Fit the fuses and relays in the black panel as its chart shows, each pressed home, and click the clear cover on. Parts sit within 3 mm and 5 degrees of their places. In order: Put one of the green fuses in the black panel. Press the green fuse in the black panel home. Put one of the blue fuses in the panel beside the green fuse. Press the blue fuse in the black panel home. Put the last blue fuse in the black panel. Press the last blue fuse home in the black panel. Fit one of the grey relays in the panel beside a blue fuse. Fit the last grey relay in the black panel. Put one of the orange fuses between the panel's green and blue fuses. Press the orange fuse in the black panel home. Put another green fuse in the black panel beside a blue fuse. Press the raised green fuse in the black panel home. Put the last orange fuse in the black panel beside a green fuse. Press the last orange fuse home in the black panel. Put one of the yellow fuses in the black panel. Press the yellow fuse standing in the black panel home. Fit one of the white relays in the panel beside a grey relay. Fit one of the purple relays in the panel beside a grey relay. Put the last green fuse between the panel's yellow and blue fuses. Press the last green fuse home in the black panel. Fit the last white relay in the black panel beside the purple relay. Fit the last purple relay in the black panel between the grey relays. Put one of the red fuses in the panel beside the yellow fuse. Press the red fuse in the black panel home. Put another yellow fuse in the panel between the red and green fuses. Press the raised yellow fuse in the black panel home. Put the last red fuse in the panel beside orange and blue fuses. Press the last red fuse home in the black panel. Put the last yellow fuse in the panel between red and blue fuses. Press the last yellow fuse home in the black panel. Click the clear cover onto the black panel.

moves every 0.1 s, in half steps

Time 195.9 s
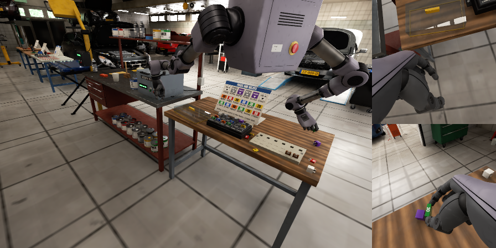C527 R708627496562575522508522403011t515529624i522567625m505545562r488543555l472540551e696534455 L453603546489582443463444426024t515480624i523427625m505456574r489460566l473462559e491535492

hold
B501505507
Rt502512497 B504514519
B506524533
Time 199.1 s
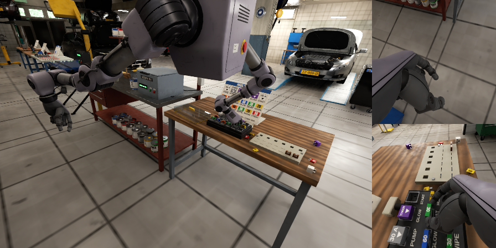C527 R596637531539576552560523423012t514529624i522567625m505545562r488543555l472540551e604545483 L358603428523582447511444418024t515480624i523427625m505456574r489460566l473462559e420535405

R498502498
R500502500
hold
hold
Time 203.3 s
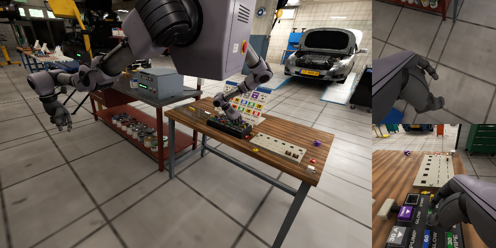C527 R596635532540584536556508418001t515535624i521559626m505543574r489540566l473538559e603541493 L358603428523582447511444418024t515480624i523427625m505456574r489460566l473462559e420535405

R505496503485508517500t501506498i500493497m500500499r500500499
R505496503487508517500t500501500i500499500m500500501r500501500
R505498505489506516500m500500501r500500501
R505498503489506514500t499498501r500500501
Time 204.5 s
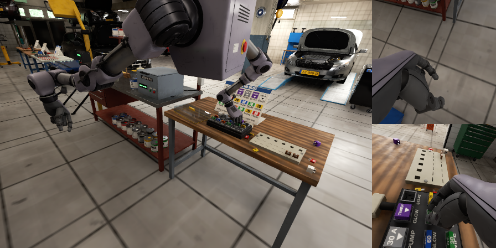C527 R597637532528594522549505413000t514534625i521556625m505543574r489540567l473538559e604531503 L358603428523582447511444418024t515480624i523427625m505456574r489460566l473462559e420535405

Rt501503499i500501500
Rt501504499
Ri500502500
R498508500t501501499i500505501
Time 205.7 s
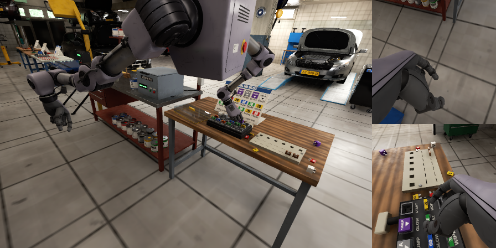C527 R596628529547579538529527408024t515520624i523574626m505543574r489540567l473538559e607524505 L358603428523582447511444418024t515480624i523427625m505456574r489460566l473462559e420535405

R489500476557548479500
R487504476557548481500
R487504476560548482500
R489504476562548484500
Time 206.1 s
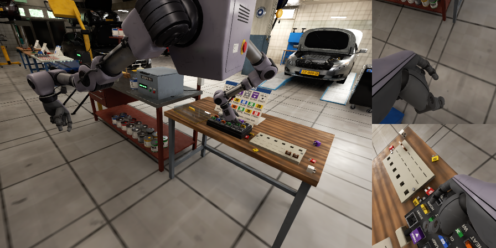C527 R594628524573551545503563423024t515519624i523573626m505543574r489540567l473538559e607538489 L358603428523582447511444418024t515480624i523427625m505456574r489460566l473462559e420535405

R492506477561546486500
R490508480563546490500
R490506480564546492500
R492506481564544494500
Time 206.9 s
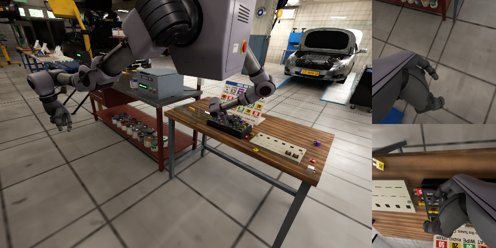C527 R592629514599513509485598516024t515519624i523573626m505543574r489540567l473538559e599554466 L358603428523582447511444418024t515480624i523427625m505456574r489460566l473462559e420535405

R492508481566538506500
R494508481567536510500
R496506480567536512500
R498506478568534514500
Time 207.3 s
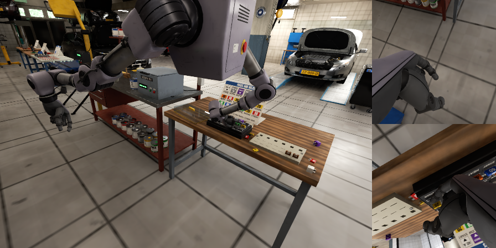C527 R590630509597520489492576565024t515519624i523573626m505543574r489540567l473538559e597556458 L358603428523582447511444418024t515480624i523427625m505456574r489460566l473462559e420535405

R496508478570534515500
R495510476568532517500
R495510476569530521500
R497512476568528524500
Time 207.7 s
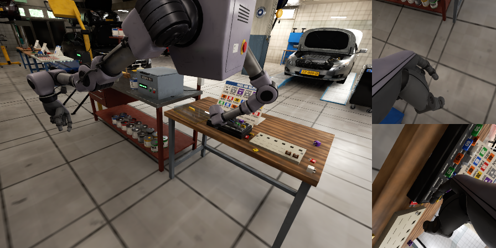C527 R589633503589542482505531595024t515519624i523573626m505543574r489540567l473538559e595556448 L358603428523582447511444418024t515480624i523427625m505456574r489460566l473462559e420535405

R497516474568526524500
R497520476559522523500
R499522482544514518500
R500518490527508511500
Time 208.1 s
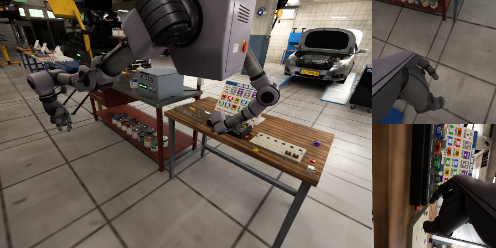C527 R588638499578562491519490598024t515519624i523573626m505543574r489540567l473538559e592556440 L358603428523582447511444418024t515480624i523427625m505456574r489460566l473462559e420535405

R499508496511504506500
hold
hold
hold
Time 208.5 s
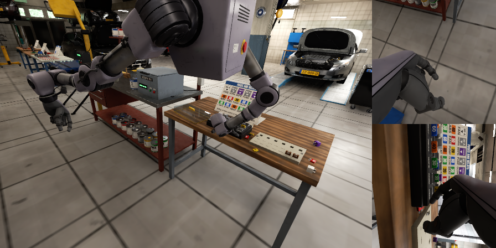C527 R587639498576565493521486597024t515519624i523573626m505543574r489540567l473538559e592556439 L358603428523582447511444418024t515480624i523427625m505456574r489460566l473462559e420535405

hold
B500499499
B497498493
B491495481
B485492468
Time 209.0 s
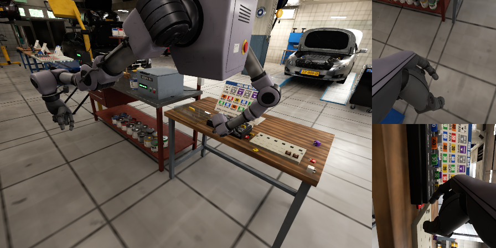C527 R591639497576565491523486596024t515519624i523573626m505543574r489540567l473538559e594556437 L360602432521582446510444418024t515480624i523427625m505456574r489460566l473462559e421535408

B479489455
B474487445
B470485437
B468483430
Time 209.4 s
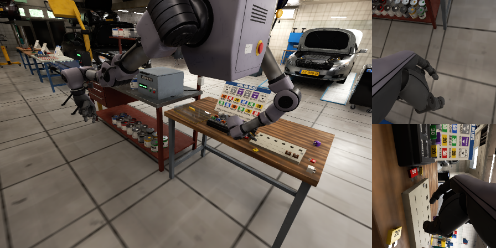C527 R617639483573565479538486591024t515519624i523573626m505543574r489540567l473538559e610556424 L378603457513582444496444418024t515480624i523427625m505456574r489460566l473462559e435535422

B466483427
B466483427
B466483426
B469484432
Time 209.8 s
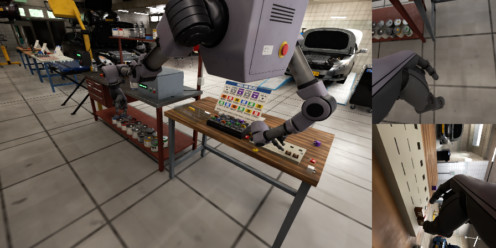C527 R649639457567564463558486580024t515519624i523573626m505543574r489540567l473538559e628556401 L410603486500581442477443421024t515480624i523427625m505456574r489460566l473462559e457535440

B472486440
B475487448
B480490458
B487493470
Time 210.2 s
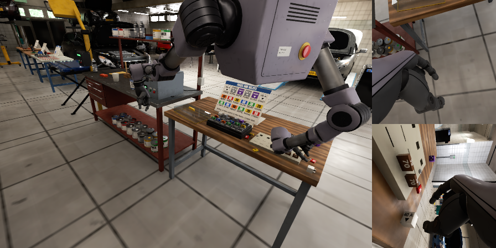C527 R667639434560564452570486570024t515519624i523573626m505543574r489540567l473538559e638556382 L437603501490581443465443425024t515480624i523427625m505456574r489460566l473462559e475535448

B494496484
hold
hold
hold
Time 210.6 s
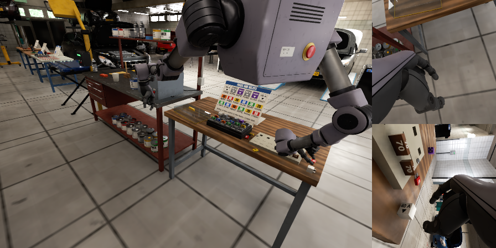C527 R669639431558565451572486568024t515519624i523573626m505543574r489540567l473538559e639556379 L441603504488582443463444426024t515480624i523427625m505456574r489460566l473462559e478535450

hold
hold
R500514500500502500500t500501500i500499500
R502530502t500505500i500495499m500500499r500500498l500500499
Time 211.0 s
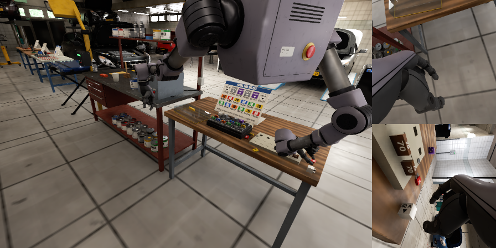C527 R669640431558564450573486567023t515519624i523573626m505543574r489540567l473538559e639557380 L441603504488582443463444426024t515480624i523427625m505456574r489460566l473462559e478535450

R500538502t500501500i500499500m500500501r500500499l500500501
R500540500i500501500m500500501l500500501
R500538500r500500501
R500532500
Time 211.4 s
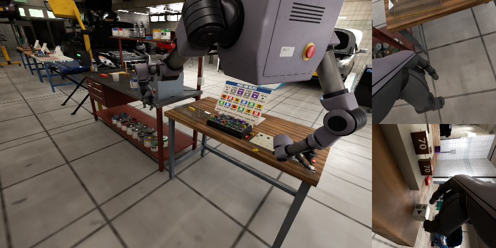C527 R670649431558564450573486567022t515521624i523572625m505543575r489540566l473538560e636561384 L441603504488582443463444426024t515480624i523427625m505456574r489460566l473462559e478535450

R500524500l500500499
R500516500
R500508500
hold
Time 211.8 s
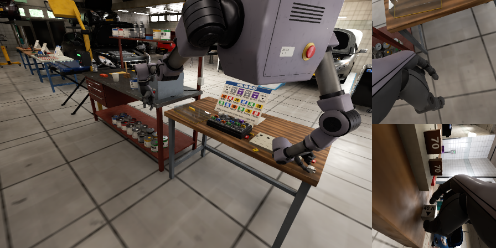C527 R670653431558564450573486567022t515521624i523572625m505543575r489540566l473538559e635563386 L441603504488582443463444426024t515480624i523427625m505456574r489460566l473462559e478535450

hold
Rt500501500i500499500
Rt500504500i500496500
Rt500508500i499492500
hold
Rt500508498i499493498m500500499r500500499
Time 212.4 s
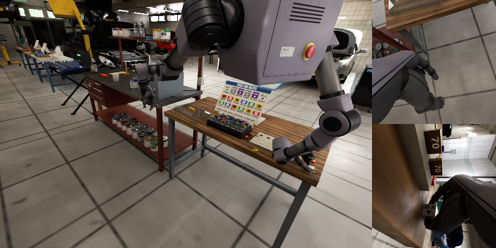C527 R670653431558564450573486567013t515526624i522566626m505543575r489540566l473538559e635563386 L441603504488582443463444426024t515480624i523427625m505456574r489460566l473462559e478535450

Rt502519494i499482493m500500497r500500497l500500498
Rt503530489i497471487
Rt504531488i497470486m500500497r500500497l500500497
Rt506532487i498470485m500500497r500500497
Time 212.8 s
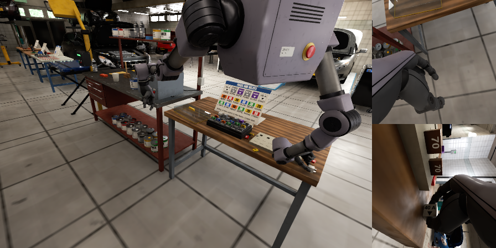C527 R670653431558564450573486567010t512529623i522564624m505543571r489540563l473538557e635563386 L441603504488582443463444426024t515480624i523427625m505456574r489460566l473462559e478535450

Ri498470486m500500497l500500498
Rt509532487m500500497r500500497l500500498
R500494500m500500497l500500498
R500486500t509531487m500500497r500501497l500501498
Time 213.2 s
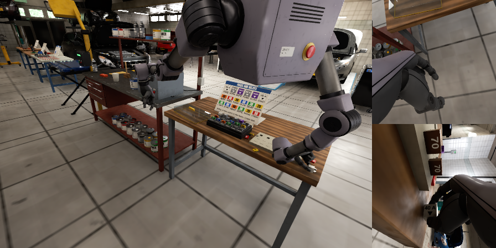C527 R670652431558565450573486567009t512529623i522564625m505544567r489540560l473538554e635562386 L441603504488582443463444426024t515480624i523427625m505456574r489460566l473462559e478535450

R500476500
R497466507502502502500t509530488i498471486m500500497r500501498l500501498
R484448534512502508500
R468434565522500518500m500501498r500501498l500501498
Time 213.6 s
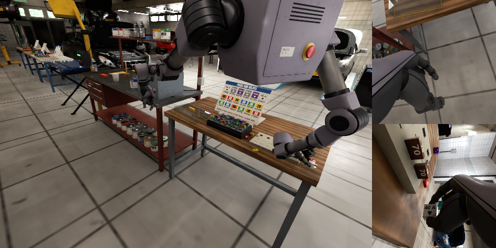C527 R668644434556568453574486566010t513529623i522564625m505544564r488541557l473539552e638559383 L441603504488582443463444426024t515480624i523427625m505456574r489460566l473462559e478535450

R458436588529500525500
R450444603534500530500
R447454608535502532500
R448462610535502534500
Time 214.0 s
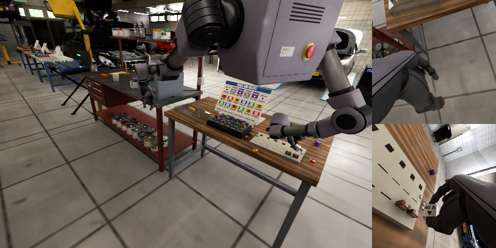C527 R657633456538588471577487562010t513529623i522564625m505544563r488542556l472540551e642558384 L441603504488582443463444426024t515480624i523427625m505456574r489460566l473462559e478535450

R446468610537502536500
R446472610537502536500
R446476612537500536500
R446480612536500538500
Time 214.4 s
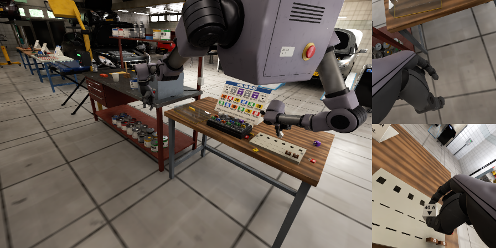C527 R644627482512599498581491558010t513529623i522564625m505544563r488542556l472540551e645562393 L441603504488582443463444426024t515480624i523427625m505456574r489460566l473462559e478535450

R448486610536502538500
R448490612536500538500t509530488r500501500l500501500
R446496612534500538500
R446502614534500540500
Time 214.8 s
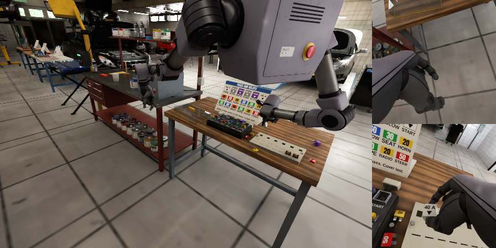C527 R631625508483596524583500556010t515529624i522564625m505544563r488543555l472540551e646566406 L441603504488582443463444426024t515480624i523427625m505456574r489460566l473462559e478535450

R446512612534500540500
R451522605532498539500
R460532581524498530500
R475534552516498519500
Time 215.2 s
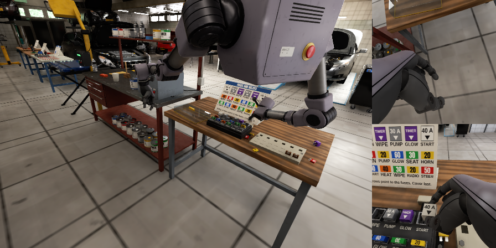C527 R619628531459580543581510558011t516529624i522564625m505544563r488543556l472541551e641571418 L441603504488582444463444426024t515480624i523427625m505456574r489460566l473462559e478535450

R488526523508500511500
hold
R502504498
hold
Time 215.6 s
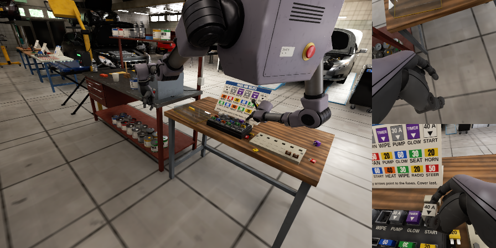C527 R618631534455576546580512559011t516529624i522564625m505544563r488543556l472541551e639572421 L441603504488582443463444426024t515480624i523427625m505456574r489460566l473462559e478535450

R500504500
R500518498500496498500
R500532498500492498500
R500528500
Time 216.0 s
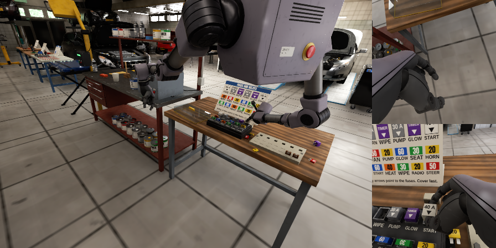C527 R617635534454577545578511561011t516529624i522564625m505544563r488543556l472541551e638572421 L441603504488582443463444426024t515480624i523427625m505456574r489460566l473462559e478535450

R498516500
R500508500
R502506498
R502506500
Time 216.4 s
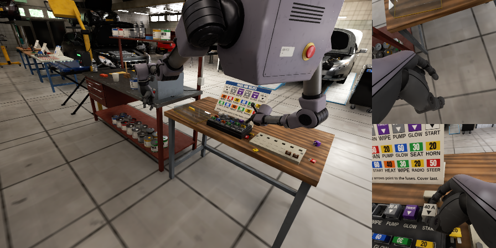C527 R617637534454577544578511562011t516528624i522564625m505544563r488543556l472541551e637573422 L441603504488582443463444426024t515480624i523427625m505456574r489460566l473462559e478535450

R500508500
hold
hold
hold
R500506498
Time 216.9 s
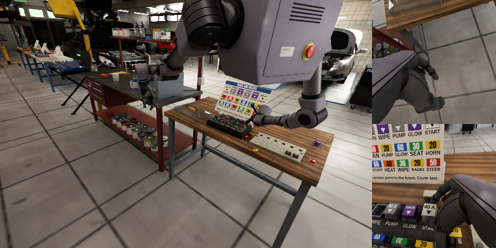C527 R617638534454577544578511562011t516528624i522564625m505544563r488543556l472541551e637573422 L441603504488582443463444426024t515480624i523427625m505456574r489460566l473462559e478535450

R500510498
R500512498
R500516498t505531488i498471487
R500518498
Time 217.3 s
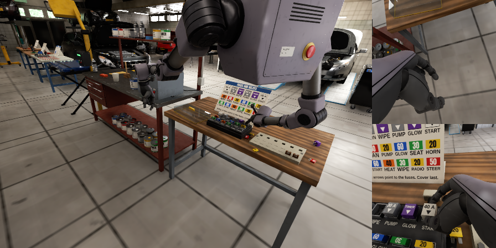C527 R617639534454577545578511562011t517528624i522564625m505544563r488543556l472541551e636573423 L441603504488582443463444426024t515480624i523427625m505456574r489460566l473462559e478535450

R501518496
R501518496
hold
hold
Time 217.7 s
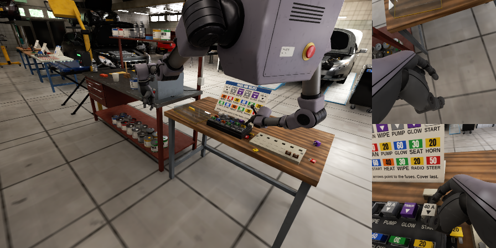C527 R617640534454576545578511562011t517528624i522564625m505544563r488543556l472541551e636573423 L441603504488582443463444426024t515480624i523427625m505456574r489460566l473462559e478535450

Rt504531487i498472487
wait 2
R499510496t502516495i499485495
R499508496t501500500i500499500
R502504498t500499500i500501500
R500500498
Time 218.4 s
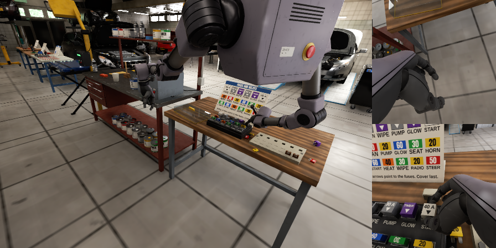C527 R617640534454577545578511562014t517526624i522566625m505544563r488543556l472541551e636573423 L441603504488582443463444426024t515480624i523427625m505456574r489460566l473462559e478535450

R500492498t500499500
R500482498i500500499
R500468500t500497500i500502500
R502462500498498498500
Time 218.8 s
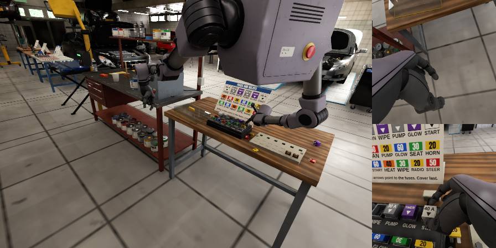C527 R617636534454577544578511561016t516525624i522567625m505544563r488543556l472541551e638573422 L441603504488582443463444426024t515480624i523427625m505456574r489460566l473462559e478535450

R512470490483490495500t500497500m500499502r500499502l500499502
R523482479468478490500t499498500m500499506r500498506l501498505
R531490470457466490500t499499500r500497507l501497506
R534496463450456493500i500501500m500500506r500498506l500498505
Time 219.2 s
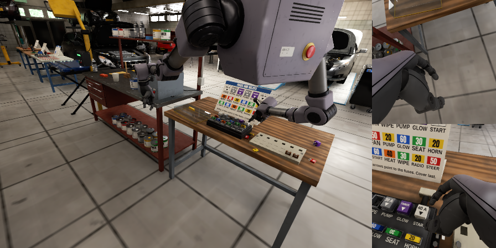C527 R622632529454586520569521569019t516522624i522569625m505543568r489541561l473538555e648568424 L441603504488582443463444426024t515480624i523427625m505456574r489460566l473462559e478535450

R537502460451452501500m500500505r500499504l500499503
R539506458457448508500m500500504r500500503l500500502
R540508456464448515500m500500503
R540510456474450521500l500500501
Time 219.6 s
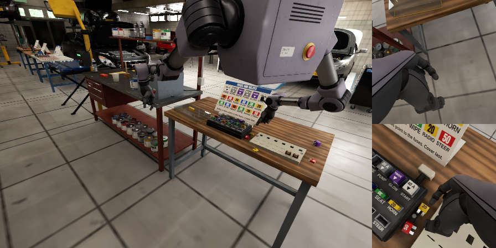C527 R630634517451583474538547579019t515522624i523570625m505543573r489540565l473537559e667556434 L441603504488582443463444426024t515480624i523427625m505456574r489460566l473462559e478535450

R540512456485452527500
R540512456495456529500
R537512458504464530500
R536512463512470528500
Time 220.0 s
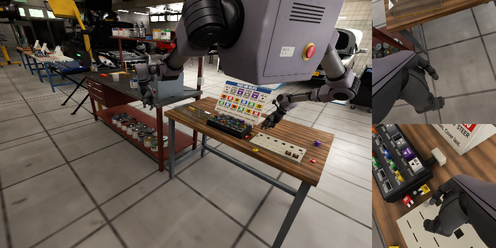C527 R637636507447571453500555583019t515522624i523570625m505543574r489540566l473537559e676545440 L441603504488582443463444426024t515480624i523427625m505456574r489460566l473462559e478535450

R534512465517476527500
R532512465521480524500
R528512466526484521500
R526512466528488519500
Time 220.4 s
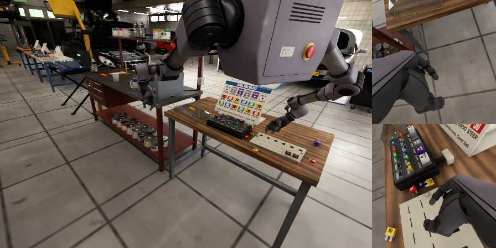C527 R643638499441568456477539589019t515522624i523570625m505543574r489540566l473537559e679540440 L441603504488582443463444426024t515480624i523427625m505456574r489460566l473462559e478535450

R526514466532490516500
R525514469533492514500
R519514474529494511500
R513514481522496506500
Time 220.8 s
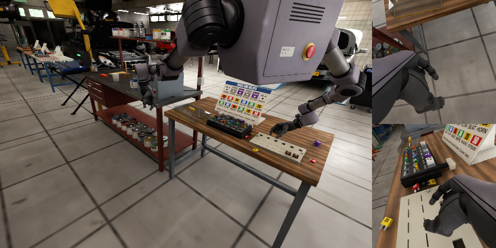C527 R648641493437570468469515594019t515522624i523570625m505543574r489540566l473537559e679541438 L441603504488582443463444426024t515480624i523427625m505456574r489460566l473462559e478535450

R504508491
R502502498502500502500
hold
hold
